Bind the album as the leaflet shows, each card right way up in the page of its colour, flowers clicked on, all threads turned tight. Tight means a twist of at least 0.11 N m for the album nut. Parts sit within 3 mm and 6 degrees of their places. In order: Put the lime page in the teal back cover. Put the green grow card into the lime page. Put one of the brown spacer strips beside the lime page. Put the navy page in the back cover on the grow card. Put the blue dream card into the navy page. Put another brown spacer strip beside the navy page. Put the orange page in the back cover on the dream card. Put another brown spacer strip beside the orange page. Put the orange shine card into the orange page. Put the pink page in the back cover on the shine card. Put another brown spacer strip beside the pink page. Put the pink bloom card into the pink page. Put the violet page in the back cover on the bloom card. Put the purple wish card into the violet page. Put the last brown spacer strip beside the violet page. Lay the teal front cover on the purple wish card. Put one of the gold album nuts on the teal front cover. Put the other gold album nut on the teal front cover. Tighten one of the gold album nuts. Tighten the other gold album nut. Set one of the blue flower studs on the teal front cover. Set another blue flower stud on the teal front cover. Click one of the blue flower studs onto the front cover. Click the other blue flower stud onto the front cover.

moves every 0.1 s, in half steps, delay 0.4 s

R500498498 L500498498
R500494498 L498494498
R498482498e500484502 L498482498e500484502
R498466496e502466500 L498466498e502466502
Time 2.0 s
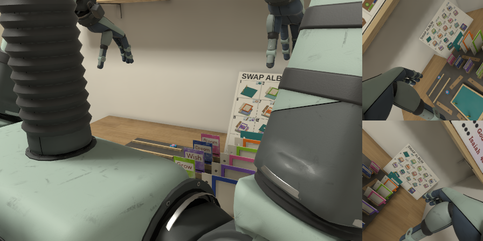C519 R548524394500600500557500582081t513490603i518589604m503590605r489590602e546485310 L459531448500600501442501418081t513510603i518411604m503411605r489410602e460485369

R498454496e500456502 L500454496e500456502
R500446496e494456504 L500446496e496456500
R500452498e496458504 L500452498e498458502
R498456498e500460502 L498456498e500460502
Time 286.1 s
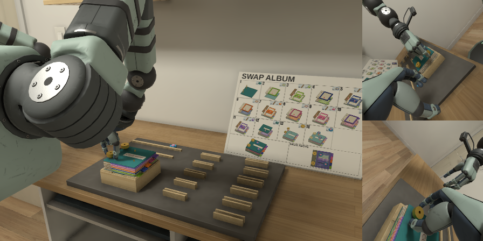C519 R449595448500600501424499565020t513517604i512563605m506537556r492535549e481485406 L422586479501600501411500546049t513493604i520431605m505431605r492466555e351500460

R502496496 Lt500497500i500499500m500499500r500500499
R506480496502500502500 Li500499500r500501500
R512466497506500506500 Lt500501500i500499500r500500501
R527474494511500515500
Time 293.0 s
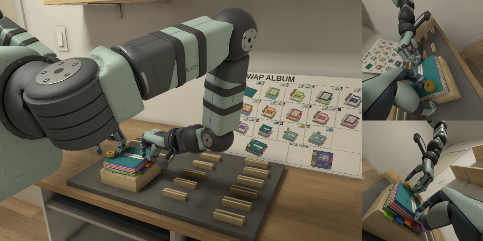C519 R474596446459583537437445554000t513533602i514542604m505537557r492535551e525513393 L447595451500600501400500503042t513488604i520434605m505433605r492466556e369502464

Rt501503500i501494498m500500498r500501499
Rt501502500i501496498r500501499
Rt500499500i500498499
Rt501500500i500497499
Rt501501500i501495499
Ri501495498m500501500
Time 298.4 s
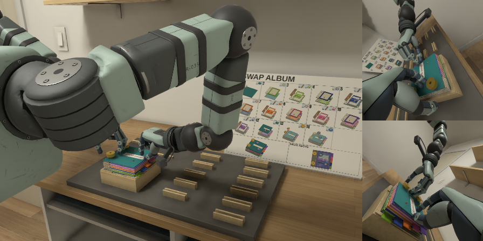C519 R474595446459583537437445554000t513531604i514548605m505537562r492534555e524512393 L446595452500600501400500503042t513488605i520433605m505433605r492466556e369502464

Rt503495502 L508500575
L465498561e449510506
Rt502494503 L440498521e436506503
L453500462e468498498
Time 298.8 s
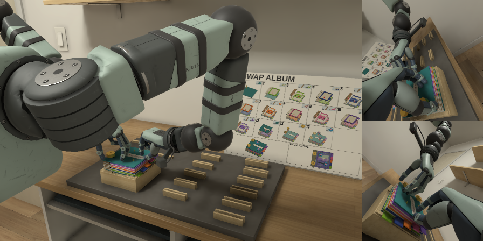C519 R474595446459583537437445554000t513531604i514548605m505537562r492534555e524512393 L453595443500600501400500504042t513488605i520433605m505433605r492466556e377500463

L486500427e516494497
L527502440
L554500482m501503500
L541500539
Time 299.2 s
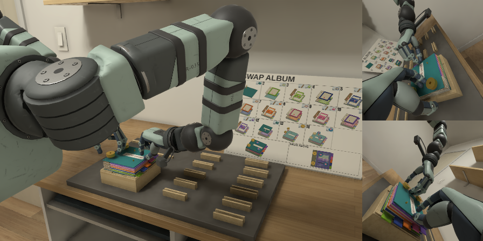C519 R474595446459583537437445554000t513531605i514548605m505537562r492534555e524512393 L445595451500600501400500503043t513488605i520433605m505433605r492466556e369502464

Rt503494501 L508500577
L465500561
Rt503493501 L442498522
L455500462
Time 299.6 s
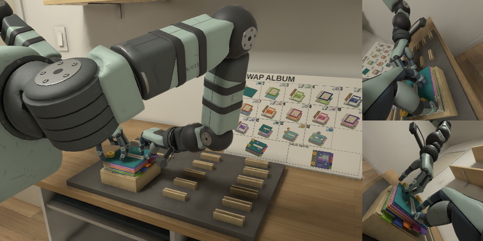C519 R474595445459583537437445554000t513532605i514548605m505537562r492534555e524512393 L453595443500600501400500504042t513488605i520433605m505433605r492466556e377500463

Rt502494501 L486500427
L527500440
L554500482e560504501
L541502539
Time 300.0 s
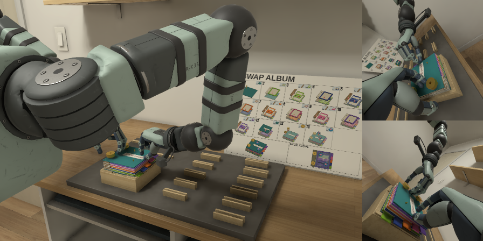C519 R474595446459583537437445554000t513531604i514548605m505537562r492534555e524512393 L446595451500600501400500503042t513488605i520433605m506434605r492466556e369501464

L506502575
L465498561
L442498522
Rt502494502 L455500460
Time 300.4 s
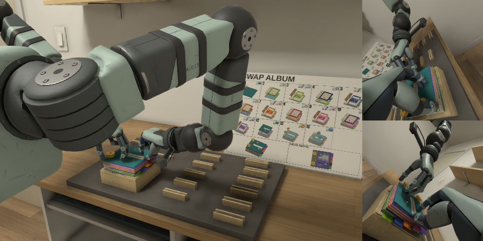C519 R474595446459583537437445554000t513531604i514548605m505537562r492534555e524512393 L453595443500600501400500504042t513488605i520433605m506433606r492466556e377500463

L486500425
L527500440
Rt503495502 L553500484
L541500539
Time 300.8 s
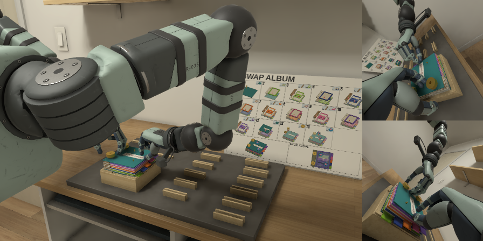C519 R474595446459583537437445554000t513530604i514548605m505537562r492534555e524512393 L445595452500600501400500503042t513488605i520433605m506434606r492466556e369501464

L506502575
L465500561e447514508
L442498522e436508503
R490514501t502495502 L453500462
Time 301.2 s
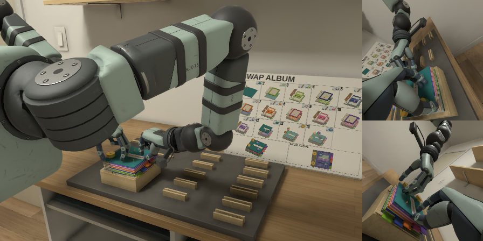C519 R474595446459583537437445554000t513531604i514548605m505537562r492534555e524512393 L453595443500600501400500504042t513488605i520433605m506433606r492466556e378500463

L486498427
L527500440
L553502484
L541502539
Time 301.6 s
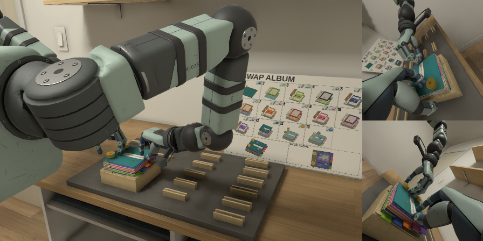C519 R474595446459583537437445554000t513531604i514548605m505537562r492534555e524512393 L445595451500600501400500503042t513488605i520433605m506434606r492466556e369502464

Rt503494502 L508500575
L465498561
L442498524
L453500462
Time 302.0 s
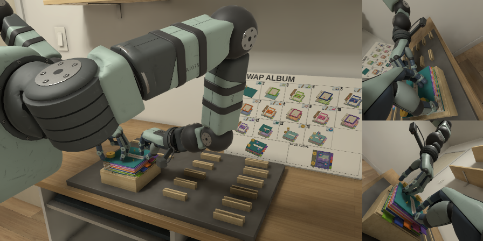C519 R474595445459583537437445554000t512532604i514548605m505537562r492534555e524512393 L453595443500600501400500504042t513488605i520433605m506433606r492466556e377500463

L486500427
L527502442e552498500
Rt503494501 L554502482e560504501
L541500539
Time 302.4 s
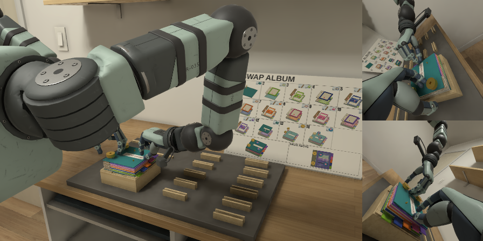C519 R474595446459583537437445554000t513531605i514548605m505537562r492534555e524512393 L446595451500600501400500503042t513488605i520433605m506434606r492466556e369501464

L508500575
L465498561
L440498521
L453500462
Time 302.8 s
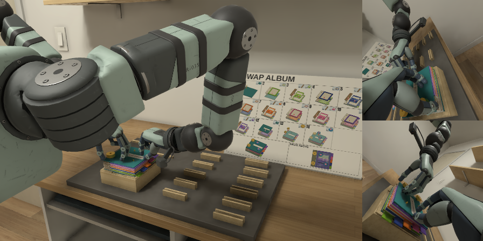C519 R474595445459583537437445554000t513532604i514548605m505537562r492534555e524512393 L453596443500600501400500504042t513488605i520433605m506433606r492466556e377500463

L488500427
L527502440
L554502482
L541500539
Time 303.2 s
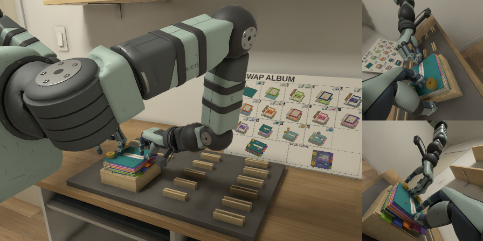C519 R474595446459583537437445554000t513531604i514548605m505537562r492534555e524512393 L445595451500600501400500503042t513488605i520433605m506434606r492466556e369501464

L506500575e481516509
L465500561
L442498530
L456500505
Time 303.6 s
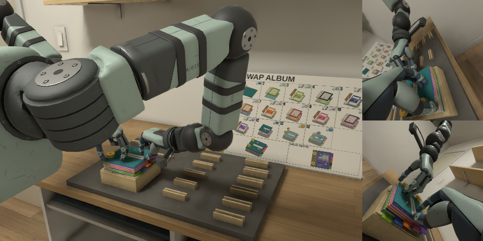C519 R474595446459583537437444554000t513532604i514548605m505537562r492534555e524512393 L453596443500600501400500504042t513488605i520433605m506433606r492466556e378499463

L482500499
hold
hold
hold
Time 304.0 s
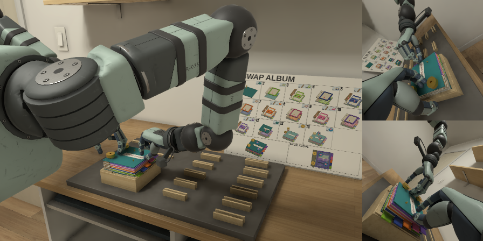C519 R474595446459583537437445554000t513531604i514548605m505537562r492534555e524512393 L446595453500600501400500503042t513488605i520434605m506434606r492466556e369501464

hold
L496500504
L494500504
hold
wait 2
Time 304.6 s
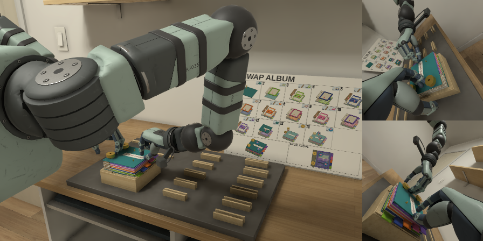C519 R474595446459583537437445554000t513531604i514548605m505537562r492534555e524512393 L445596453500600501400500504042t513488605i520434605m506434606r492466556e367501464

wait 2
Rt503495502
L498500478
L497500438
L512500429
Rt502494502 L541500459
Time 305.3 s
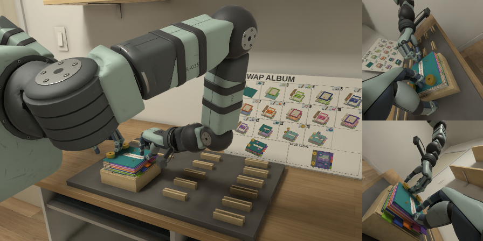C519 R474595446459583537437445554000t513531604i514548605m505537562r492534555e524512393 L444596453500600501400500504042t513488605i520433605m506434606r492466556e367501464

L549500512
L527502564
L486502571
L448498546t495496500e435510505
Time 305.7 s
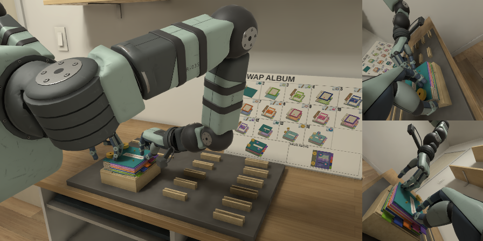C519 R474595446459583537437445554000t513532604i514548605m505537562r492534555e524512393 L447596442500600501400500503042t513488605i520433605m506433606r492466556e372500463

Rt503493501 L441500489t497497500e446504500
L467500437t499499500
L507500430
L543502457
